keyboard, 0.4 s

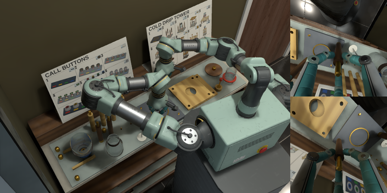R 95 1178 1014, 0 100 0, -76 0 -65, 23, tips 0 -18 147, 17 12 148, -17 10 147. L 57 1183 818, 1 100 0, -12 0 -99, 23, tips 0 19 146, 18 -10 147, -17 -10 146. Base. Camera 1345, 0 79 61, 100 0 0

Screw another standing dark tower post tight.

R> f1 q24 z15 thumb 0 -6 0 index 6 2 -1 middle -7 4 0 L> a1 r1 q23 z14 thumb 0 8 0 index 5 -3 0 middle -5 -3 0
